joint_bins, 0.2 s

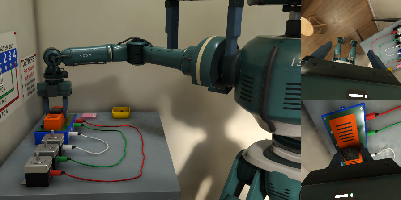R joints 22 93 -26 64 -86 88 -74, 320 -693 75, 0 0 -100, -73 68 0, 51. L joints 125 4 -83 58 -64 115 -118, 446 5 382, 0 0 -100, 0 -100 0, 110. Torso joints 351. Base. Camera 923 340 438, -70 -66 -26, -69 73 0

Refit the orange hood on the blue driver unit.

128 129 129 128 128 129 128 96 128 129 128 129 128 128 128 255 128 128 128 128
